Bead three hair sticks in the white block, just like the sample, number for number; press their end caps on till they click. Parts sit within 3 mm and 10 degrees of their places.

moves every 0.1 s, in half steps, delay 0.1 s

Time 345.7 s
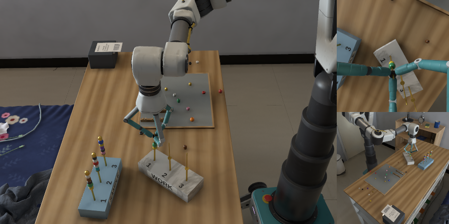C541 R485702443501600500599499484010t500489666i510506667m490506667e519628528

R502512498
R502512498
R502512498
R502512498
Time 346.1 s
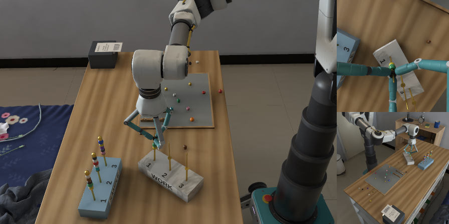C541 R485704443501600500599499484010t500489666i510506667m490506667e520629528

R502514498
R502512498
R502508498
Rt500501500m502498499
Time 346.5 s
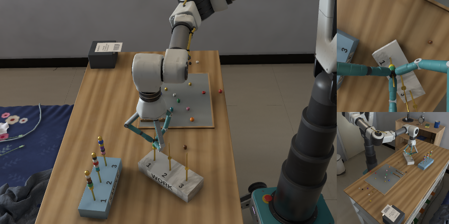C541 R485706443501600500599499484010t500489666i510506667m490506667e520630528

hold
hold
Ri499499499m501499499
Rt500501500i499500500m501500500
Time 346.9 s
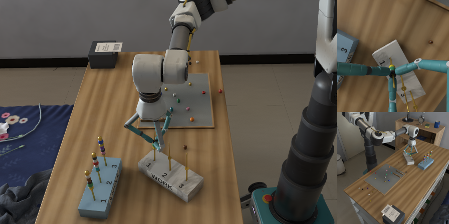C541 R485707443501600500599499485010t500489666i510506667m490505667e520630528

Rt500499500i501500500m500501500
Ri501501500m499501500
Rt500498500i502501500m498501500
Rt500497500i502502500m497501500
